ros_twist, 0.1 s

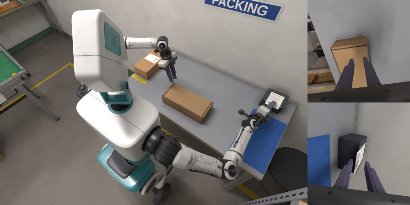R 719 -525 83, 94 -24 -24, 24 0 97, 34. L 512 52 169, 0 -26 -97, 100 0 0, 27. Base. Camera -110 -385 976, 40 43 -81, 62 -78 -10

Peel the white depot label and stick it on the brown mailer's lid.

right_twist: {linear: {x: 0.012, y: 0.000, z: 0.001}, angular: {x: 0.00, y: 0.00, z: 0.00}}
right_gripper: {position: 0.034}
left_twist: {linear: {x: 0.000, y: 0.000, z: 0.000}, angular: {x: 0.00, y: 0.00, z: 0.00}}
left_gripper: {position: 0.027}
cmd_vel: {linear: {x: 0.000, y: 0.000}, angular: {z: 0.00}}
